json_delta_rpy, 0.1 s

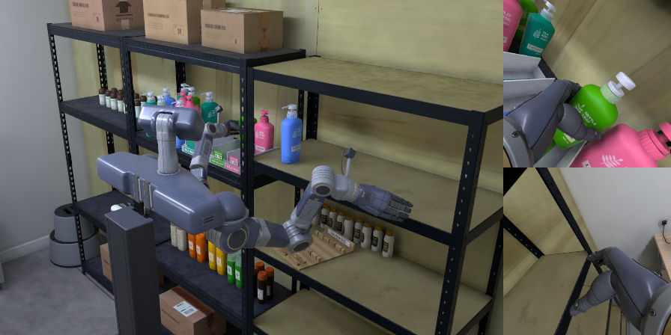R 504 -477 489, 88 4 -48, 4 -100 0, 96, tips 15 -12 123, 21 106 124, 4 106 126, -12 106 122, -28 105 102. L 767 465 448, 86 -47 -22, -48 -88 0, 81, tips 14 0 125, 20 -96 126, 3 -96 125, -13 -97 122, -28 -95 107. Base. Camera -727 -1216 1139, 62 69 -37, 74 -67 0

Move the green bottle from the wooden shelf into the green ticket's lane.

{"left": {"position": {"x": 0.4, "y": 0.2, "z": -1.8}, "grip": 0.68}}
